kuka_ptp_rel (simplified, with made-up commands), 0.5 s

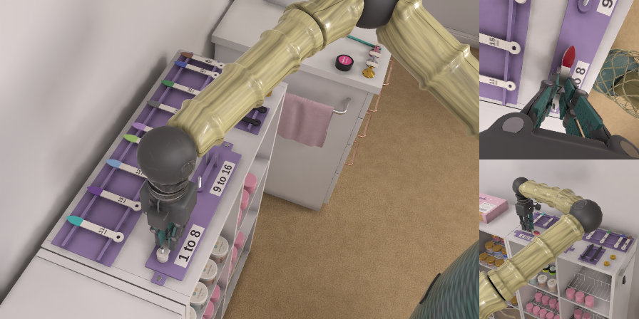R joints 108 9 81 100 106 81 -20, 614 207 46, 0 0 -100, -95 -32 0, 13. Torso joints 558. Camera 289 515 862, 33 -51 -79, -77 -63 9

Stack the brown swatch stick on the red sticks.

PTP_REL {A1 0.25, A2 -0.03, A3 0.21, A4 -0.10, A5 0.31, A6 0.19, A7 -0.07}
GRIP(24.4)
